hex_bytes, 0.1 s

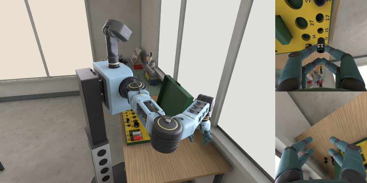R 309 573 583, 3 100 1, -93 2 36, 43, tips 19 -30 131, 19 29 131, -19 29 131, -19 -30 131. L -93 688 1103, -19 90 38, -98 -15 -14, 15, tips 18 15 130, 19 -16 130, -19 -6 127, -19 6 127. Base. Camera 812, 0 45 89, 100 1 0

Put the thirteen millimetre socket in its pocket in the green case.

8008008008008008009DF8008008008008008008008008008008008007E37FF8688037B8764FF9800800800800800800800800800800800800800800800
